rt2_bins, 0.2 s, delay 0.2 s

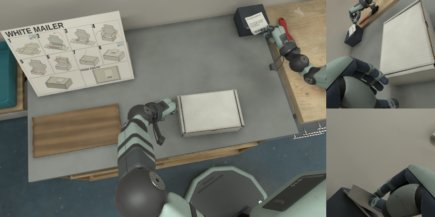R 608 -448 102, 81 -3 -58, 58 -7 81, 0, tips 13 37 103, 14 44 105, 5 37 57, -9 34 51. L 512 107 154, -1 0 -100, -17 98 0, 24, tips 12 -21 105, 18 -58 105, 3 -57 105, -10 -58 102. Base. Camera 309 255 1006, 26 -17 -95, -55 -83 -1

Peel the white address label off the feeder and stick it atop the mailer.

0 119 133 155 131 132 127 255 128 128 128 128 128 128 128 128 127 128 129 127 128 128 128 128 128 128 179 128 128 128 128 128 128 128 128 128 128 128 128 128 128 128
